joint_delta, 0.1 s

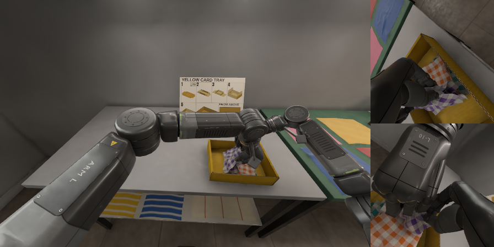R joints 57 48 -37 82 113 -83 -63, 502 -227 948, 2 33 -94, 7 94 33, 0, tips 19 40 124, 20 54 126, 8 49 126, -13 47 122, -28 49 109. L joints 97 -14 -93 70 86 -67 -16, 432 -212 926, 28 30 -91, 8 94 33, 0, tips 13 -41 125, 21 -52 126, 5 -53 127, -12 -45 121, -27 -49 109. Torso joints 261. Base. Head 2 34. Camera 116 0 1363, 79 3 -62, 4 -100 0

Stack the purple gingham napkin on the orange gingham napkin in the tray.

R494504503497501501490500t501535481i499479491m497489494r500500500l500501500 L497492498492497502502500t508458477i498524489m500513493r501503499l500500500 B500500500 E499500
